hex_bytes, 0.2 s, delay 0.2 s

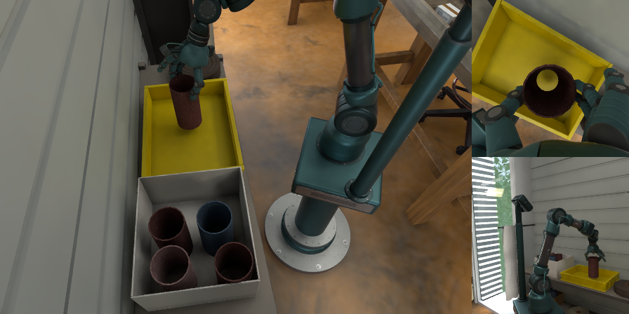R -161 652 736, -35 92 -20, -61 -6 79, 78, tips 0 -52 144, 35 89 139, 12 46 146, -12 43 147, -35 89 139. Camera 853, 0 82 58, 100 0 0

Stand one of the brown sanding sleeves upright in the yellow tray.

7D67FA8698008008007F3800800800800800800800800800800800800800800800
